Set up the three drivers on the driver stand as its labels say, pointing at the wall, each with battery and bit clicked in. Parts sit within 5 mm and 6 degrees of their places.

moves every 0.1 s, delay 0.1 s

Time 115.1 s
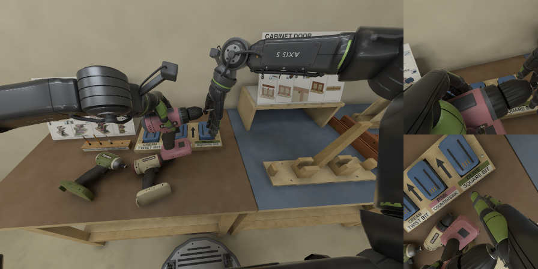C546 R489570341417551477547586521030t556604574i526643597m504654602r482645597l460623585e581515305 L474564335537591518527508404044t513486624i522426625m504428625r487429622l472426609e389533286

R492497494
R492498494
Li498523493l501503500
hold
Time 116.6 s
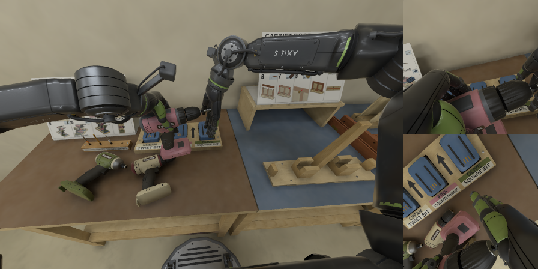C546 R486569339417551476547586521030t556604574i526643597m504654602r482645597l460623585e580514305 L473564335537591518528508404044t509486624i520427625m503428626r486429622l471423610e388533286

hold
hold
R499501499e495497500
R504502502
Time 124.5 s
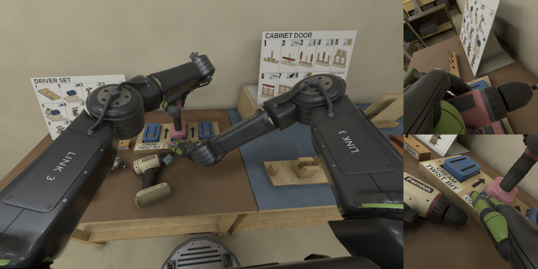C546 R476624334478598498464494593030t556604574i526643597m504654602r482645597l460623585e561538317 L467582384490594532599505515044t509485624i521426625m504428626r487429622l472423609e456538307

hold
hold
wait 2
L499495496
hold
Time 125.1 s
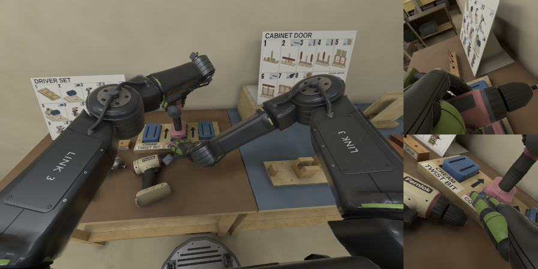C546 R476624334478598499464493593030t556604574i526643597m504654602r482645597l460623585e561538318 L467582384490594533599505515044t509485624i521426625m504428626r487429622l472423609e456538307

hold
hold
R500499500
R499499502 L500495498
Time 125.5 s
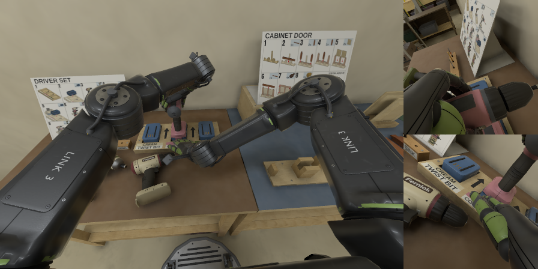C546 R476624334478598499464493593030t556604574i526643597m504654602r482645597l460623585e561538318 L467582383490594533599505515044t509485624i521426625m504428626r487429622l472423609e455538307

R499499504
R499499504 L500495498
R500498504 L499495498
R500498505 L499495498
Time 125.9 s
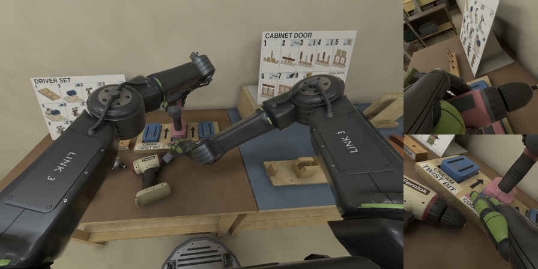C546 R476624336478598499464493593029t556604574i526643597m504653602r482645597l460623585e560538318 L467582384490594533599505515044t509485624i521426625m504428626r487429622l472423609e456539307

R500499505 L499495498
R500499506
R500499506m498503496
R500500506
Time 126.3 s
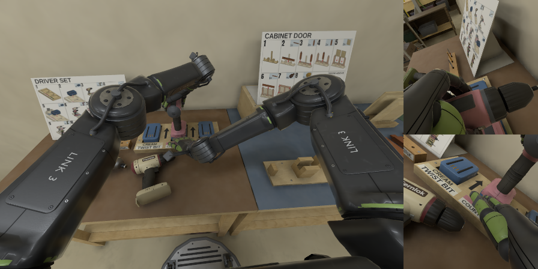C546 R475623338478597499464492593027t556604574i526643597m507649607r482645597l460623585e561538318 L467582384490594533599505514044t509485624i521427625m504428626r487429622l472422609e456539307

R500500505m496505494 Lt508452482l499503500
hold
Rm495508492
Rm494509491
Rm494510490 L500495498500499499500
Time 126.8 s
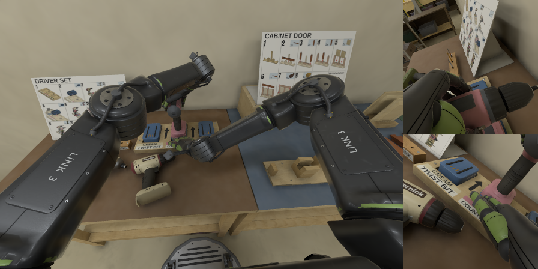C546 R475624339478597499464492593026t556604574i526643597m507647608r482645597l460623585e561538318 L467582385490594533599505514044t509485624i521427625m504428626r487429622l472423609e457539307

R501499504m494510489
R501499506m493513485
R501499507m493513484
R501499507m493514482
Rm493514481
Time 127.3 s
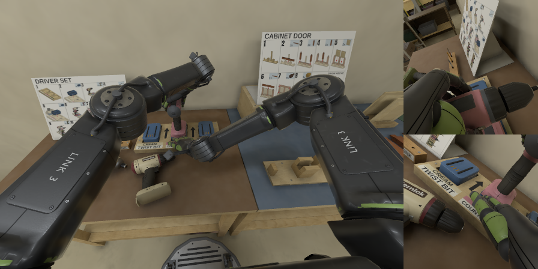C546 R475624339477597499463492593027t556604574i526643597m506647609r482645597l460623585e560539318 L467582385491594533599505514044t509485624i521427625m504427626r487428622l472423609e457539308

Rm493515480 L500495498499499500500
Rm492514480
R501498508m492515479
R501498507m492515478 L499499497500499500500t505463490i499518495m500510497r501506499
